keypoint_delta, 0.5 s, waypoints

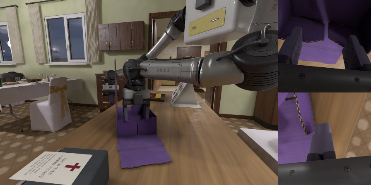R -166 200 761, 11 81 -58, -98 -1 -19, 0. L -12 179 478, -1 100 -1, 98 2 22, 68. Base. Camera 262, 0 18 98, 100 0 0

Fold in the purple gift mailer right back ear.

R571518498498504504498504504 L501510498506499505498501503 B500500500
